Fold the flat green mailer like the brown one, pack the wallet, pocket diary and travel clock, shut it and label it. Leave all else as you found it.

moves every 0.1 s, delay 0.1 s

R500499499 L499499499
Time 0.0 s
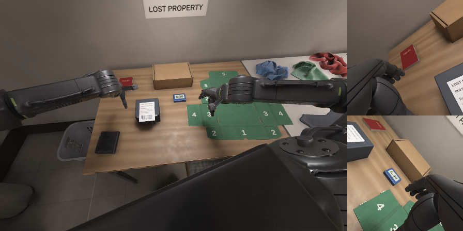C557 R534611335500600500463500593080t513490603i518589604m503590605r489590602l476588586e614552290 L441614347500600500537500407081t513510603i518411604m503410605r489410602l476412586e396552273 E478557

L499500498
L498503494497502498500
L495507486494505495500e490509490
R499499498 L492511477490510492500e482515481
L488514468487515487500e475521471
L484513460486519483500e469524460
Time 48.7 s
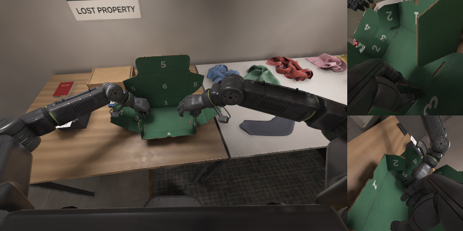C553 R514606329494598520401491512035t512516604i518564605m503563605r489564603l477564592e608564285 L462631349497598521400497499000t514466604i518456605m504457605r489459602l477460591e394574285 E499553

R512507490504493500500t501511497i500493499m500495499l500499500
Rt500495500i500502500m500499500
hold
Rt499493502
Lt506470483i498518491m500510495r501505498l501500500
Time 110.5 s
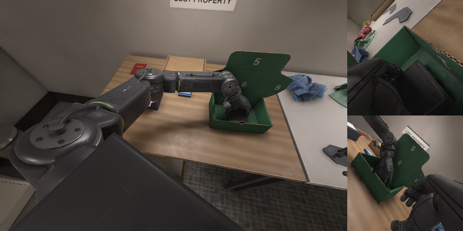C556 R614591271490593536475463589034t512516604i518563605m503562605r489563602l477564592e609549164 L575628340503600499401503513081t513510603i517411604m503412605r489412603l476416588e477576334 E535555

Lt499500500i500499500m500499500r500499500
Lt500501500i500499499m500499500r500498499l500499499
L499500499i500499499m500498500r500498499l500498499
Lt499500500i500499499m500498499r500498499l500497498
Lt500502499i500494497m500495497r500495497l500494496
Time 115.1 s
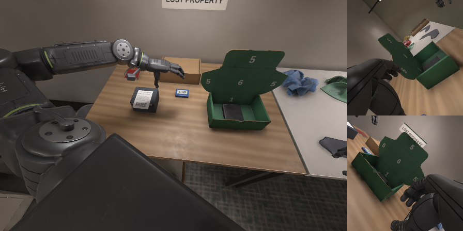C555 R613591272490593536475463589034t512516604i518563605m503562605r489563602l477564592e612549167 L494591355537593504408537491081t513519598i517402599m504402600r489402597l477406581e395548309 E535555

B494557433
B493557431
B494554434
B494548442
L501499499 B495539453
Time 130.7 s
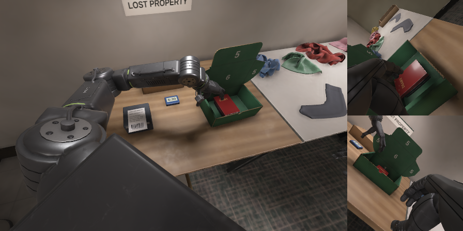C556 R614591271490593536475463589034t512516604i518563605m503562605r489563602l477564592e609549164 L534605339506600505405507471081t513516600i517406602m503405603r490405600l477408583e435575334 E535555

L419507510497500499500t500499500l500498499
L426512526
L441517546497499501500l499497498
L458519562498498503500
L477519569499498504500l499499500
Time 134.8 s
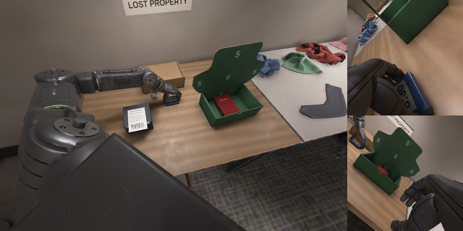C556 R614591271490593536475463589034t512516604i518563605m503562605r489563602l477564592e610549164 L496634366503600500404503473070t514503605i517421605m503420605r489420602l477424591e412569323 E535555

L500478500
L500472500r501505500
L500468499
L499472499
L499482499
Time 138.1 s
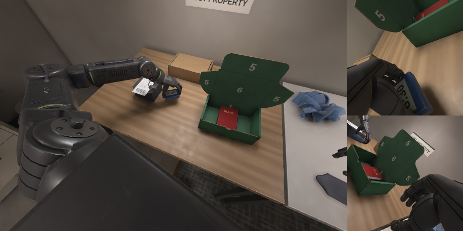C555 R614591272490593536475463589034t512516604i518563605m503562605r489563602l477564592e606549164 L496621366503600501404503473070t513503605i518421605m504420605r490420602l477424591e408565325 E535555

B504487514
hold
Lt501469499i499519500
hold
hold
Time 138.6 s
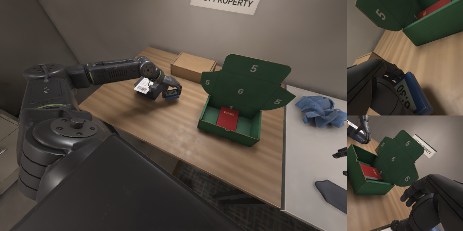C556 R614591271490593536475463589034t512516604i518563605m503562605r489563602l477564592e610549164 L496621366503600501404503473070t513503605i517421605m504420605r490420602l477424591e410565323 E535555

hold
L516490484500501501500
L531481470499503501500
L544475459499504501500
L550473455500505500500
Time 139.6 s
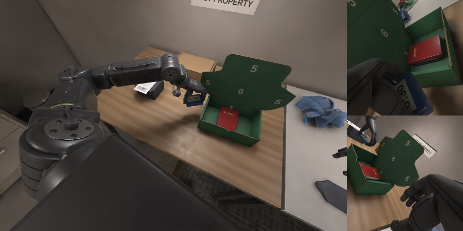C556 R614591271490593536475463589034t512516604i518563605m503562605r489563602l477564592e610549164 L521610345503600500402503481070t513503605i517421605m504420605r490420602l477424591e423571330 E535555

L566492468501502497500e564518514
L568496471501500498500e568515511
L568500473501499500500
L563503475500497501500
L555505478500496502500
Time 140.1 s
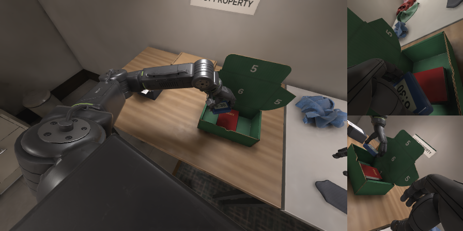C556 R614591271490593536475463589034t512516604i518563605m503562605r489563602l477564592e609549164 L550607332505600501401505484070t513503605i517421605m504420605r490420602l477424591e449578336 E535555

L537504484
L520502491
hold
hold
hold
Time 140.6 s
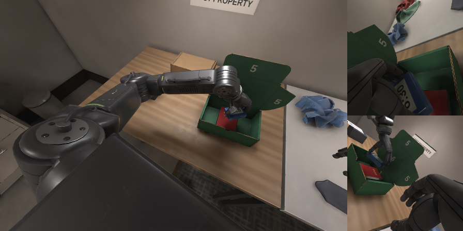C556 R614591271490593536475463589034t512516604i518563605m503562605r489563602l477564592e609549164 L562608327503600501402503480070t513503605i517421605m504420605r490420602l477424591e465581335 E535555

hold
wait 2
L498499500
L497499501
hold
hold
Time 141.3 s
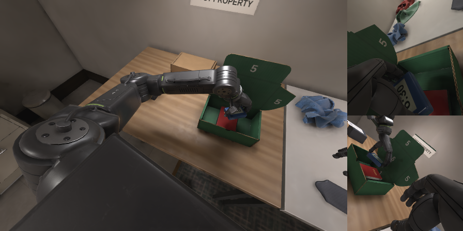C556 R614591271490593536475463589034t512516604i518563605m503562605r489563602l477564592e609549164 L562608327503600501402504480070t513503605i517421605m504420605r490420602l477424591e465581335 E535555

hold
hold
L500508505
L502518510
L502532510
L501540506
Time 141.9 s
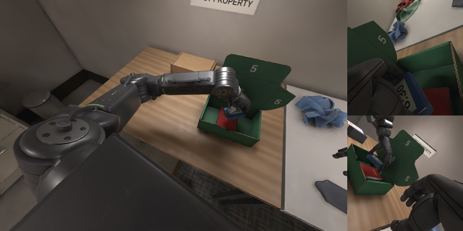C556 R614591271490593536475463589034t512516604i518563605m503562605r489563602l477564592e609549164 L563611329503600501402504480070t513503605i517421605m504420605r490420602l477424591e465581335 E535555

L499539502t499469499i500519500m500510499r500506501
L498532500t499477501i500514501m500508500r500504500
L498519500t500492501i500505501m500503500r500501500
Lt500501500i500499500m500499500r500499500
L499503500t500501500i500499500m500499500r500499500l500499499
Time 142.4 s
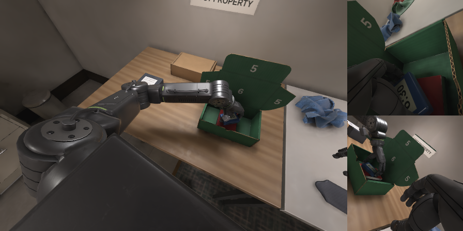C556 R614591271490593536475463589034t512516604i518563605m503562605r489563602l477564592e609549164 L563624330503600501402504480071t513504605i517420605m503420605r490419602l477424591e464587332 E535555

Lt500501500i500498500m500498500r500498500l500498499
Lt500501500i500498500m500497500r500497500l500496499
Lt500504499i500493499m500494500r500493500l500493497
Lt500506498i500493499m500493500r500493500l500490496
Lt500504499r500495500l499491495
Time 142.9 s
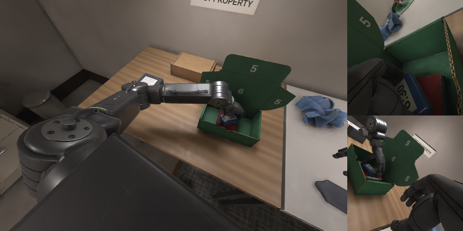C556 R614591271490593536475463589034t512516604i518563605m503562605r489563602l477564592e609549164 L563625330504600501402504480081t513508604i518413605m503414606r490413602l477420590e464587331 E535555

hold
Lt499500500
hold
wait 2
R499497500 L499497499
R499492500e501494501 L499493499e501491501
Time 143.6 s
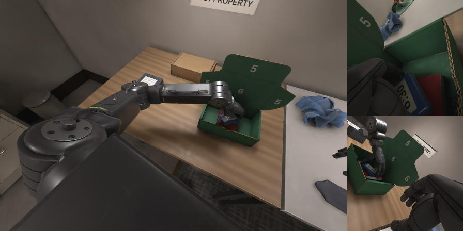C556 R614591271490593536475463589034t512516604i518563605m503562605r489563602l477564592e609549164 L563625330504600501402504480081t512511603i518411604m503411606r489410602l476412585e464587331 E535555

R499485500e501486501 L499485499e501484501
R498477499e500478501 L499477500e501476501
R498469499e500474500 L498469500e501472501
R498466499e500472500 L498466500e501470501
R499467500e501472501 L498467500e501470501
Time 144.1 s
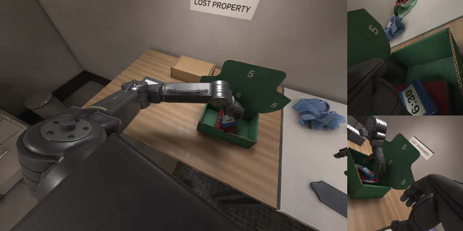C556 R614590271490593536475463589034t512516604i518563605m503562605r489563602l477564592e609550164 L563624330503600501402504480081t512511603i518411604m503411606r489410602l476412585e464588332 E535555

R499470500e501472501 L499470500e501471500
R499471500e501472501 L499471500e501471500
R498470500e501472501 L499471500e501471500
R498471500e501472501 L499471499e501472500
R498471500e501472501 L499471499e501472500
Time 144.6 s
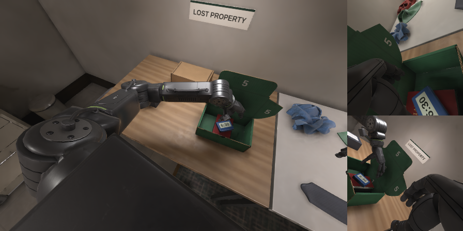C556 R614589271490593536475463589034t512516604i518563605m503562605r489563602l477564592e609550164 L563623330503600501402504480081t512511603i518411604m503411606r489410602l476412585e464587332 E535555

R498472499e501472501 L499472499e501472500
R499472499e501473501 L499472500e501472500
R499474500e501473501 L498474500e501474499
R499479500e501475502 L498479500e500476498
R498487500e501483502
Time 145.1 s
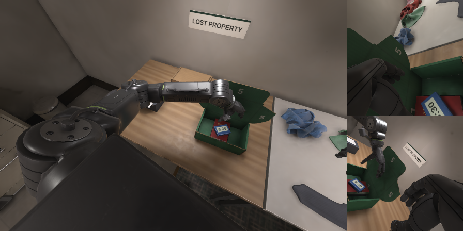C556 R614590271490593536475463589034t512516604i518563605m503562605r489563602l477564592e609550164 L563623330503600501402504480081t512511603i518411604m503411606r489410602l476412585e464587332 E535555

hold
hold
hold
hold
R488504520503509510500 L494473494506494494500t500493502i500502501m500502500r500502500l500499500
R479510541505518520500 L491447489512488489500t500489501i500508501m500507499r500508500l500503502
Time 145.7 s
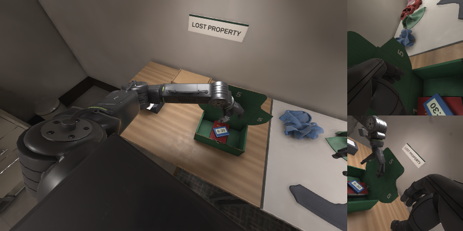C556 R614591271490593536475463589034t512516604i518563605m503562605r489563602l477564592e609549164 L563625330503600501402504480081t512511603i518411604m503411606r489410602l476412585e464587332 E535555

R479520555508524529500 L493427494513481486500t500485501i500511501m500511500r500512500l500507504
R487527559511526533500 L498421504510476485500t500488500i500512500m500512500r500511500l500507504e507475512
R498533556513525534500 L506425521505471486500t500489500i500511500m500513500r500511500e515457518
R507536552513523533500t500499500m500501500l500501500 L513432535501468487500t500489500i500512500m500512500r500512500l500504502e520444520
R515538547513521532500 L514448544501467487500t500495500i500511500m500511500r500511500l501508503e519446516
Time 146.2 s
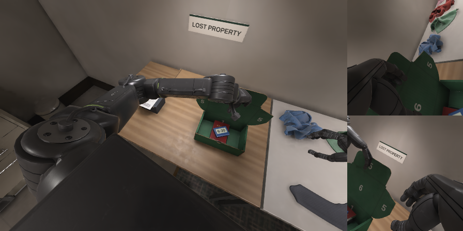C556 R609597289474584548510453588034t512516604i518563605m503562605r489563602l477564592e616556177 L563604330516598516410521462058t512495605i517424605m503423605r490423602l476418589e464581335 E535555

R520540542512519531500 L512463548503468487500t500496500i500505500m500505500r500505500l501511502e517453511
R524542541512517532500 L508477541504474489500t501500500i500501500m500500499r500503500l500512501e512464507
R526543545513515536500 L504486527504483492500t501492499i500503500m500501500r500502500e508475504
R521542549512510538500 L501493514t500499500i500501500m500502500l500499500e505485502
R512536553510502539500 L499497506t500495499i500504499m500502500l500501500
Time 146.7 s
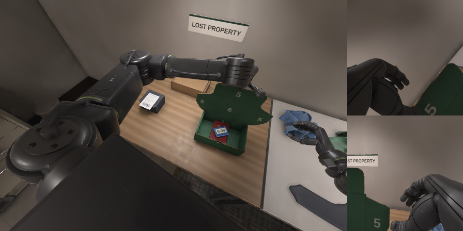C556 R615612311454555570554455571035t512515604i518563605m503563605r489563602l477565592e609589192 L568586347523593527439536430038t513486604i517435605m503434605r490435602l477433592e470563339 E535555

R502525546507498532500 Lt499502500i501500500m500501500
R497513531504497521500 L498499501i500499500
hold
hold
hold
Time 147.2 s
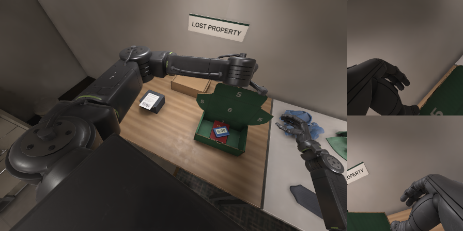C556 R618621326439528574569473567035t512515604i518563605m503563605r489563602l477565592e597604212 L568585349524593529441538428036t512484604i518437605m504436605r490436602l477434592e470561339 E535555

hold
hold
R499499500
hold
R498498500
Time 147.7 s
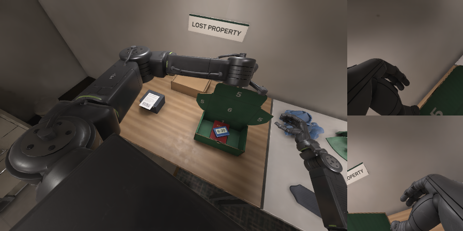C556 R617622327438527574569474567035t512515604i518563605m503563605r489563602l477565592e597605213 L568585349524593529441538428036t512485604i517436605m504436605r490436602l477434592e470561339 E535555

hold
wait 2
L499513500t500498500i500502500m500502500r500503500l500502500e500499500
L498527502t500497500i500501500m500501500r500505500l500505500e499500500
L498534502t501492499i500504500m500502500r500505500l500505500
L498533503t500496500i500504500m500504500r500504500
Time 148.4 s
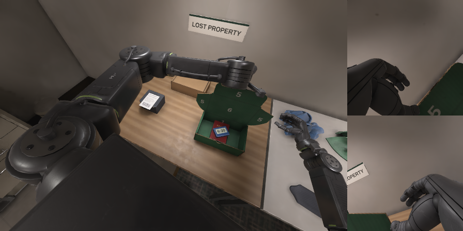C556 R617621327438527574569474567035t512515604i518563605m503563605r489563602l477565592e597605213 L568589349524593529441538428034t512484604i517437605m504437605r490438602l477436592e470561340 E535555

L498523501t500497500i500505500m500504500r500506500l500505500
L498512500500499500500t500498501i500505500m500505500r500506500l500505500
Lt500497500i500504500m500504500r500506500l500505500
Lt500497500i500505500m500504500r500506500l500505500
L499500499500500500500t500496500i500505500m500505500r500506500l500505500
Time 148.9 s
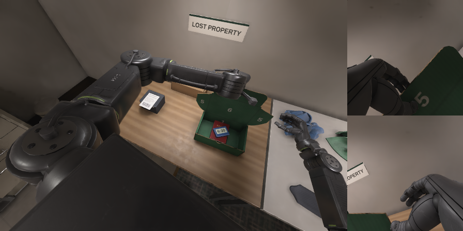C556 R617621327438527574569474567035t512515604i518563605m503563605r489563602l477565592e597605213 L568598350523593529442538428022t513478604i517444605m504443605r490447602l477444592e469564339 E535555

Li500505500r500506500l500505500
Lt500496500i500505500m500505500r500506500l500505500
Lt500496500i500505500m500505500r500505500l500505500
Lt500496500i500505500m500505500l500505500
Lt500496500i500505500m500505500l500505500
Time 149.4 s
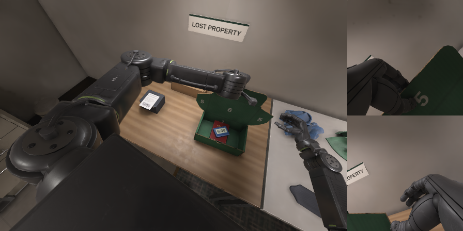C556 R617621327438527574569474567035t512515604i518563605m503563605r489563602l477565592e597605213 L568598350523593529442537428011t513473604i517451605m504449605r490455603l477451592e469564339 E535555

Lt500495500i500505500m500505500l500503500
Lt499500500i500501500m500505500
Lt500495498i500504498m500500499r500503500l500503500
Lt501489497i500508497m500500499
Lt501482494i499509496m500501499
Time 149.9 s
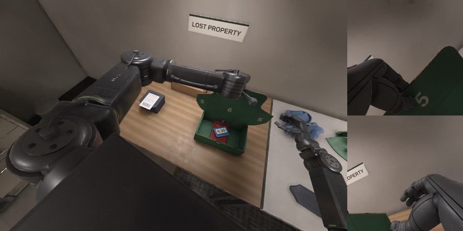C556 R617621327438527574569474567035t512515604i518563605m503563605r489563602l477565592e597605213 L568598350523593529442537428004t513472605i518455606m504457605r490458603l477457592e469564339 E535555

L498500499501500499500t501481493m500502499
L494503490509500493500
L489506480517500486500t501483494
L486511474524500481500i500507496
L486518474527501478500
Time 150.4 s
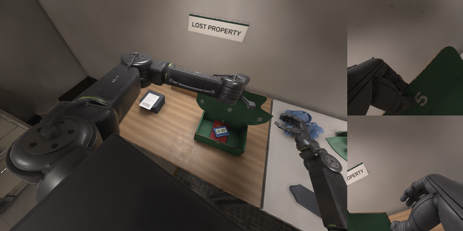C556 R617621327438527574569474567035t512515604i518563605m503563605r489563602l477565592e597605213 L567598348528589536444545431001t513470605i517456606m504458604r490460603l477459592e468567339 E535555

L488524477528501477500e488553482
L490530480528501476500t500490496i500511496m500503499r500502498e488562474
L492537484528500477500t501490496i500512496m500502499r501503498e489566467
L494542489528500477500t500494498i500509497m500502499r501503499e492564462
L496544494528500478500t500499500i499503499m500501499r501502500l500501500e498557460
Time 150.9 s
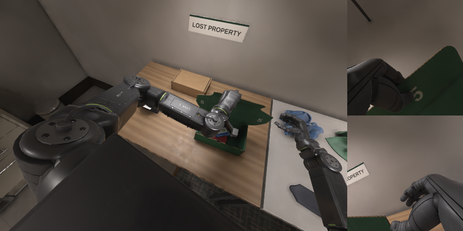C555 R618621327438527574569474567035t512515604i518563605m503563605r489563602l477565592e598605214 L564603342549562561461579452000t514463602i518452606m503455605r489458603l476458592e464586333 E535555

L498542496526501480500t499501500i499499499m500501499r500502500l500499500e503549460
L495531490518501486500t500500499i499498500m500500499r500501499l499498500e500539466
L491518480t500500499i499497500m500499499r501501499l500498500e493530471
L485504466501501499500t500500499i500497500m501500499r501501499l500498500e480527472
L481491458495501503500t500504500i500494500m501496499r501499497l500492500e471527469
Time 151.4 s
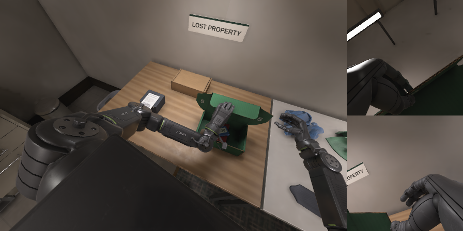C556 R617621327438527574569474567035t512515604i518563605m503563605r489563602l477565592e597605213 L562616338560523576485597483005t513468603i517450606m503450606r488451605l476456593e462604318 E535555

L479479462489500504500t500513501i500490500m501489500r501487498l501483499e468525468
L478470475484499502500t499516501i500488499m500485499r501485497l501481499e469521468
L471465497478497495500t499512501i500492499m500486499r501488497l501487499e467517469
L462463518472496488500i501496499m500493499r501494498e464513470
L451467534468497482500m500500501r500499500e456502483
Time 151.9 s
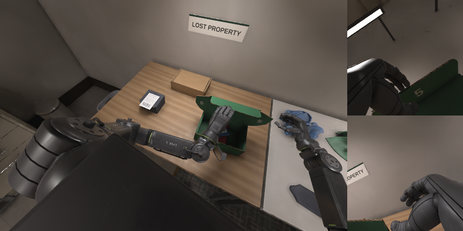C556 R617621327438527574569474567035t512515604i518563605m503563605r489563602l477565592e597605213 L555611326559534573482594470030t513481604i517438605m504438605r489438602l477438592e450614306 E535555

L444473542467500479500m500503501r500501501
L442483546467504477500i500501500m500503501
L443493550468508476500
L448506553469512475500e433453513
L454518557470515475500
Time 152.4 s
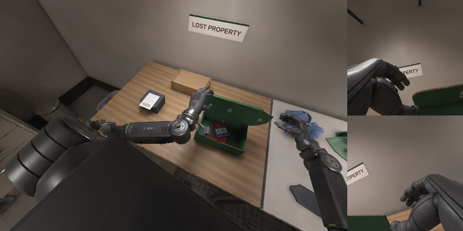C556 R617621327438527574569474567035t512515604i518563605m503563605r489563602l477565592e597605213 L535601341572548551504570429036t512485604i518437605m504436605r490436602l477435592e429609304 E535555

L466532559471517476500
L477544559472518478500e492507482
L488549552476517482500e517533473
L494547542481514485500
L498533526488509490500
